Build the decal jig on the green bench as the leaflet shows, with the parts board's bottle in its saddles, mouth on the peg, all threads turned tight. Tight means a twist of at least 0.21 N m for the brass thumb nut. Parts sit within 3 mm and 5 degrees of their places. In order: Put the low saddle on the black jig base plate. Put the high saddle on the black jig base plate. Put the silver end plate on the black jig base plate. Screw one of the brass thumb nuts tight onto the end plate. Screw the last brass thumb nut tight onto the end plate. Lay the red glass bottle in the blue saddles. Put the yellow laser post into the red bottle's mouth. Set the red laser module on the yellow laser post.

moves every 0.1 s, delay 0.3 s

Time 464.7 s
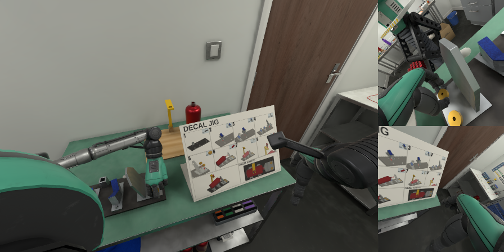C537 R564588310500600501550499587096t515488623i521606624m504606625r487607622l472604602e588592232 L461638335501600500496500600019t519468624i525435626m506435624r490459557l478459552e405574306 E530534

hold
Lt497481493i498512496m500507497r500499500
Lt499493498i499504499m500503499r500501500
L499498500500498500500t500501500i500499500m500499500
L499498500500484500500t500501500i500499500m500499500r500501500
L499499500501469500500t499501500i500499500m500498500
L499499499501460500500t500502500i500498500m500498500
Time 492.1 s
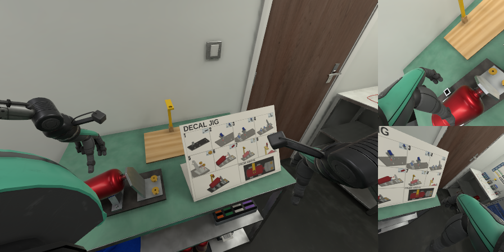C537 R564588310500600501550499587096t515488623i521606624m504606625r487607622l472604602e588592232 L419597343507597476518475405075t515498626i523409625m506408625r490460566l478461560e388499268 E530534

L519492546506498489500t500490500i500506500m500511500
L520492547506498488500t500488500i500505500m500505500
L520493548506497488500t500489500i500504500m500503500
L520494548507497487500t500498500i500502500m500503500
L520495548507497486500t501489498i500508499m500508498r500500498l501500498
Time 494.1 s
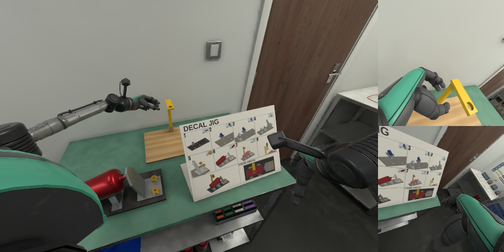C537 R564588310500600501550499587096t515488623i521606624m504606625r487607622l472604602e588592232 L456595425587546519522498402034t515478624i524429626m506429625r490460566l479461560e402562311 E530534

L503509506503498492500
L502504503502499496500
hold
hold
hold
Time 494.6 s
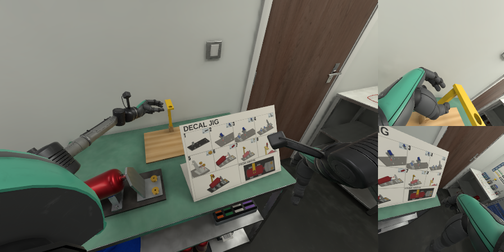C537 R564588310500600501550499587096t515488623i521606624m504606625r487607622l472604602e588592232 L458600431593526526526502404034t515478624i524429626m506429625r490460566l479461560e413575313 E530534

L502501502t500497500i500504500m500503500
L506502505500499500500t500495500i500506500m500505500
L512504507i500506500m500505500
L516504506t500496500i500506500m500505500
L515504504t500496500i500506500m500505500
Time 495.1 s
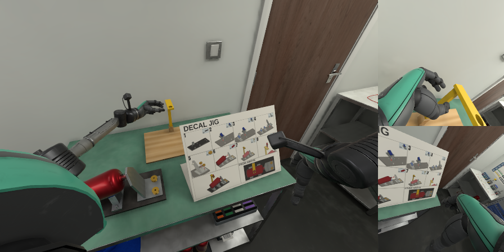C537 R564588310500600501550499587096t515488623i521606624m504606625r487607622l472604602e588592232 L459601432593526527527502404029t515475624i524432626m506431625r490460566l479461560e415575313 E530534

L510502503t500496500i500506500m500505500
L506502502t500496500i500506500m500505500
Lt500496500m500505500
L502501500t500501500i500501499m500505500
Lt500498500i500504499m500501500
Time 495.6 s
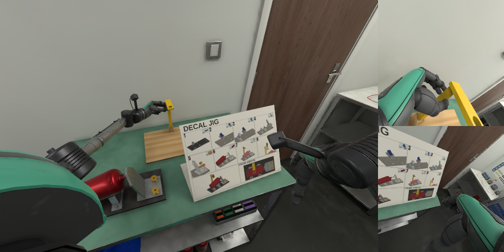C537 R564588310500600501550499587096t515488623i521606624m504606625r487607622l472604602e588592232 L465603434593526527528502404015t515470624i524441626m506439625r490460566l479461560e420576316 E530534

L501500500t500492498i499506498m500502498r500500499l500500499
Lt501487496i498508498m500505497r500500497l500500497
Lt501484495i498509497m500507497l501500497
Lr500500497
L500497500i498510497r500500497l501499498
L500493500l500500498
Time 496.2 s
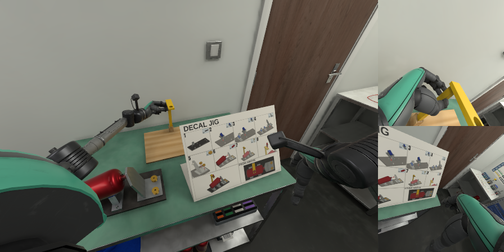C537 R564588310500600501550499587096t515488623i521606624m504606625r487607622l472604602e588592232 L465603434593526527528502404012t515468624i524442626m507442625r490460564l478461558e420576316 E530534

L500486499501500500500m499506497r500500497l500500498
L500479499t503485495l500500498
L500475499r500499497l500499498
L499475500
L499479500l500499498
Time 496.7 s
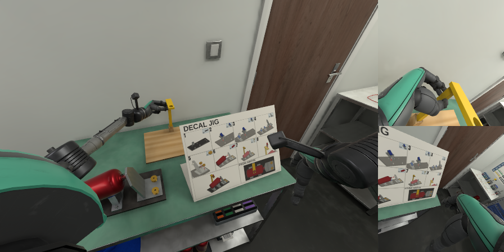C537 R564588310500600501550500587096t515488623i521606624m504606625r487607622l472604602e588591231 L465600434593526527528503404011t514469624i524443626m506442625r490460560l479460554e417575315 E530534

L500485500r500499498
L500492500
hold
Li499508497r499498499l500499499
hold
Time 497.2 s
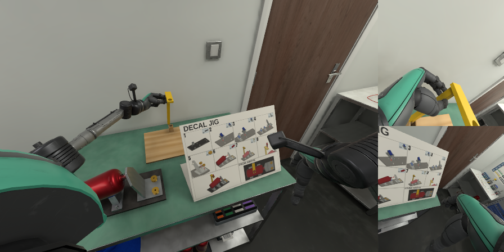C537 R564588310500600501550500587096t515488623i521606624m504606625r487607622l472604602e588592232 L465590434593526528528503404011t514469624i524443626m506442625r490459556l478459551e413571315 E530534

L501498499
L504493496
L507486491t505484495
L512475483
L516467475
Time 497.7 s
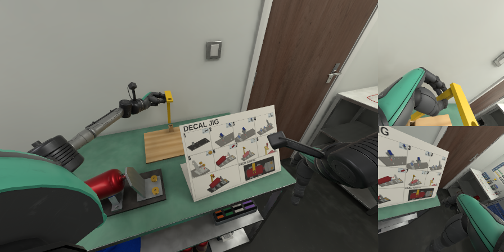C537 R564588310500600501550500587096t515488623i521606624m504606625r487607622l472604602e588592232 L466590434593526527528503404011t513469624i524444626m506442625r490457556l478458551e413570315 E530534

L515465467499500500500
L510470461
L503479462499500499500
L498486466
L495490469499500500500
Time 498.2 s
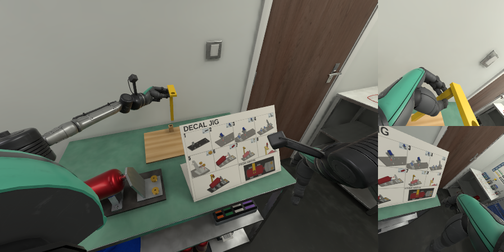C537 R564588310500600501550500587096t515488623i521606624m504606625r487607622l472604602e588592232 L472576423592526528528502404011t514469624i524443626m506442625r490457556l478458551e397553309 E530534

Re499500500 L494492467e486455484
L491494462500501499500
L488497457
L481499456500500499500t506484495
L476504456499500499500
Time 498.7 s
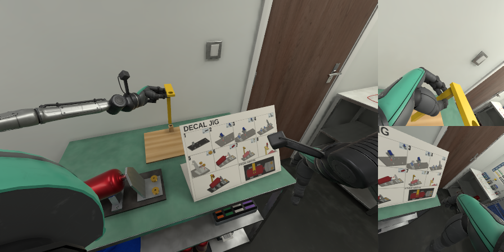C537 R564588310500600501550500587096t515488623i521606624m504606625r487607622l472604602e588592232 L470571405592526529529501404011t514469624i524443626m506442625r490457556l478458551e389532300 E530534

L473507457499500499500
L471509459
L469510460500500499500
L467512462499500499500
L465513463
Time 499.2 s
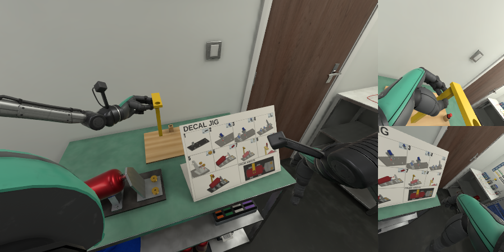C537 R564588310500600501550500587096t515488623i521606624m504606625r487607622l472604602e588592232 L459573382593525529530499405011t515469624i524443626m506442625r490457556l478458551e388510289 E530534

L463513465499501499500
L461514467
L459515469500500499500
L458514471
L456513474499500499500
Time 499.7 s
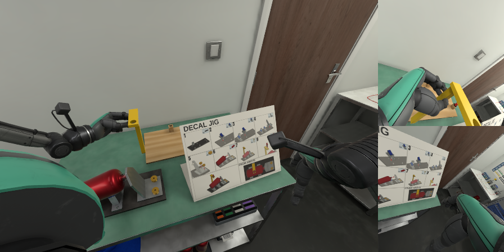C537 R564588310500600501550500587096t515488623i521606624m504606625r487607622l472604602e588592232 L441579363593523529530497405011t515469624i524443626m506442625r490457556l478458551e390501281 E530534

L454513476
L453512479499500499500
L453511483
L459508488499500500500
L470505492499500500500
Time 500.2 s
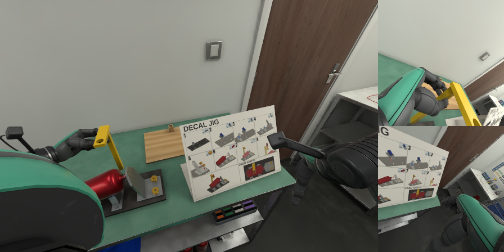C537 R564588310500600501550499587096t515488623i521606624m504606625r487607622l472604602e588592232 L419586349593522529531495405011t515469624i524443626m506442625r490457556l478458551e390501281 E530534

L483503496
L493501498
hold
hold
hold
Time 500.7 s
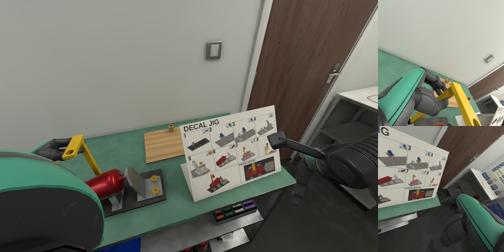C537 R564588310500600501550499587096t515488623i521606624m504606625r487607622l472604602e588592232 L404589344593521529531494405011t515469624i524443626m506442625r490457556l478458551e389505283 E530534

hold
hold
L500499501
hold
hold
hold
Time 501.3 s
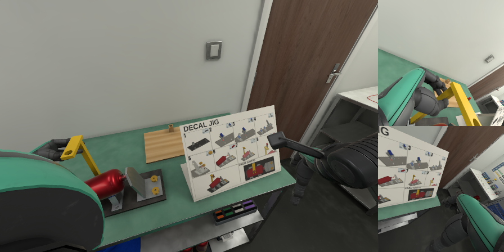C537 R564588310500600501550499587096t515488623i521606624m504606625r487607622l472604602e588592232 L403589344593521529531494405011t515469624i524443626m506442625r490457556l478458551e389505283 E530534

L502504501
L503509502
L503509502
L501507501
L500506500
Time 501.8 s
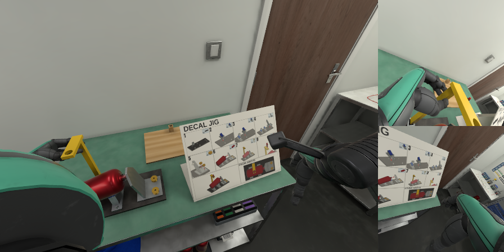C537 R564588310500600501550499587096t515488623i521606624m504606625r487607622l472604602e588592232 L404590345593521529531494405011t515469624i524443626m506442625r490457556l478458551e388506284 E530534

L500507499
hold
Li498509496
hold
hold
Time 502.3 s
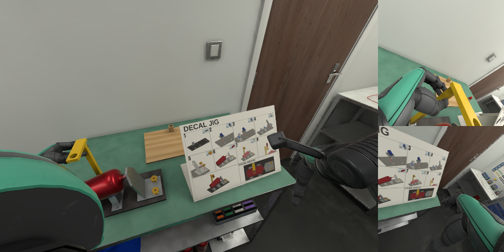C537 R564588310500600501550499587096t515488623i521606624m504606625r487607622l472604602e588592232 L404594345593521529531494405011t515469624i524443626m506442625r490457556l478458551e387509285 E530534

L500505499501500500500
L500511498
L500516497502501501500
L499518498502501501500
L499515498
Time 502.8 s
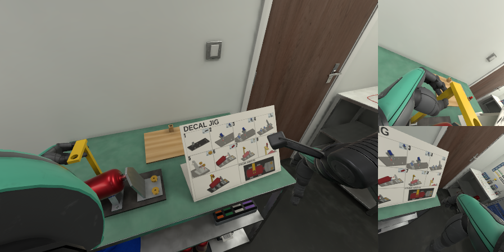C537 R564588310500600501550499587096t515488623i521606624m504606625r487607622l472604602e588592232 L404596345593521529531495405011t515469624i524443625m506442625r490457556l478458551e386511286 E530534

L500510499
hold
hold
L500501500
hold
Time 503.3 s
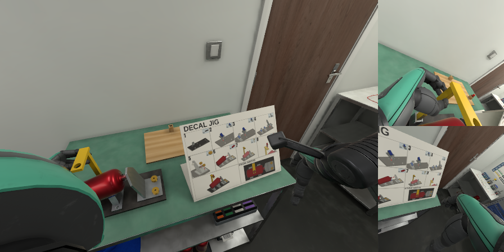C537 R564588310500600501550499587096t515488623i521606624m504606625r487607622l472604602e588592232 L404603344593521529530497405011t516469624i524443626m506442625r490457556l478458551e385517288 E530534

L500501500
Le504500509
Le507500515
Le508500516
L500501500500500500500e507501514
Le508501515
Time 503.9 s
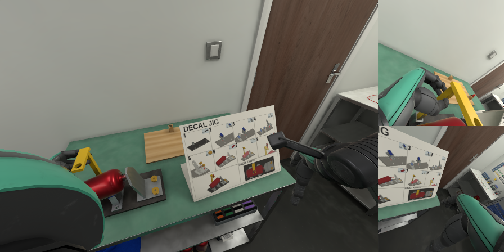C537 R564588310500600501550499587096t515488623i521606624m504606625r487607622l472604602e588592232 L404603344593521529530497405011t516469624i525443626m506442625r490457556l478458551e386517291 E530534

Le508501515
L500500500e509502516
Le509502515
Lt501490498i498506499m500503499
L499500500t500498500i500501500m500501500e504501506
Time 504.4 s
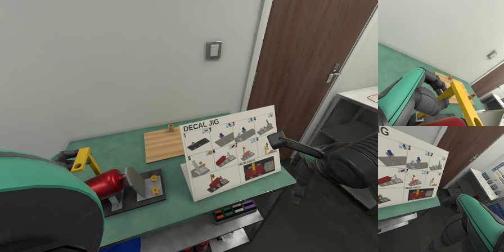C537 R564588310500600501550499587096t515488623i521606624m504606625r487607622l472604602e588592232 L404603344593521529530497405011t517469624i525443625m506442625r490457556l478458551e390518298 E530534

Lt500501500i500499500m500499500
L498500499t500501499i500499499m500499499
L496499499t500502499i500498499m500498499
L492498498t500502500i500497500m500497500
L486496498501500501500t500507500i500490500m500492500r500502502l500501502
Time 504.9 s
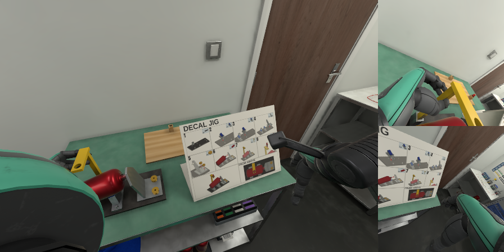C537 R564588310500600501550499587096t515488623i521606624m504606625r487607622l472604602e588592232 L404603344593522529530497405015t517471625i525442626m507441625r490457556l478458551e392518301 E530534

L480495501501500503500t499509500i500487500m500488500r500501504l500501503
L479495509503500505500t499506500i499490500m500490501r500503505l501502506
L485497523506499509500t499502500m500495501r500501506l501501503
L491499535508499513500r500500504l501502503
L495500542508498515500r500500504l501501503
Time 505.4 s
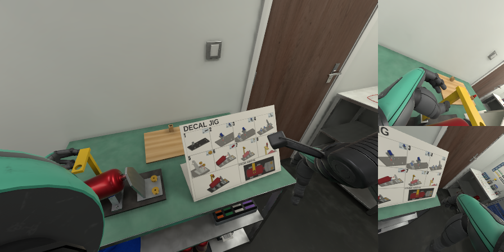C537 R564588310500600501550499587096t515488623i521606624m504606625r487607622l472604602e588592232 L397602344593524529530499405034t516479624i525430625m507430625r490458559l478459553e392519301 E530534

L496501543508498516500r500500502
L496503542507497517500r500500502
L495504540506497518500l500500501
L496505539506496518500l500500501
L496505538505496518500
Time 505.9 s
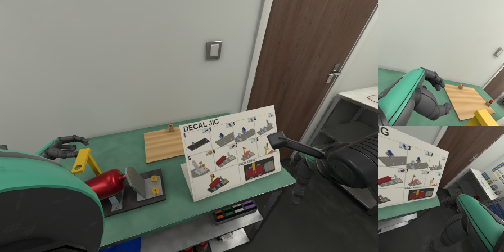C537 R564588310500600501550499587096t515488623i521606624m504606625r487607622l472604602e588592232 L393602363585540535530519406037t515479624i524427625m507427626r490460565l479461558e392519301 E530534

L497506538504495519500e501503503
L498506538503495519500e502504505
L499507537503496519500
L500508537502496519500
L503508536500496519500
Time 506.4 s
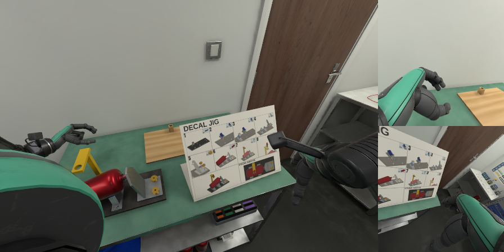C537 R564588310500600501550499587096t515488623i521606624m504606625r487607622l472604602e588592232 L390606383566561544527536411037t515479624i524427625m507427626r490460566l479461559e392522302 E530534

L506508535499497519500
L509508534498498519500
L512509532497499519500
L517509531496500518500
L518508526496501516500
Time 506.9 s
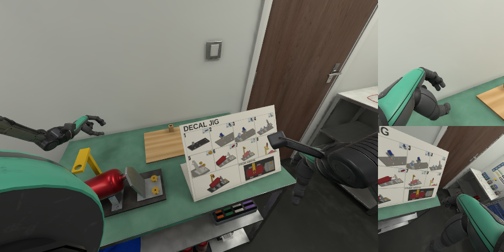C537 R564588310500600501550499587096t515488623i521606624m504606625r487607622l472604602e588592232 L390610402541577548518545413037t515479624i524427625m507427626r490460566l479461559e391527303 E530534

L515505517496501511500
L511503509497502507500
L510502506498502505500
L509502506498501504500
L504500506499500505500
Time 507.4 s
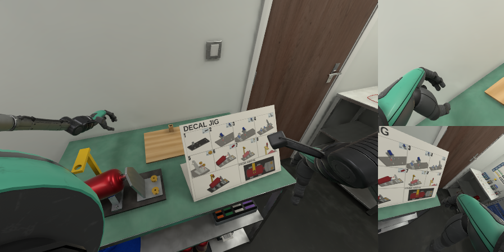C537 R564588310500600501550499587096t515488623i521606624m504606625r487607622l472604602e588592232 L397614415520588543506542410037t515479624i524427625m507427626r490460566l479461559e390537303 E530534

L504501506498500505500
L514503506497503504500
Re500500499 L525504508495506506500e504521503
L529503510494508508500e508521507
L535501511493510509500e512522512
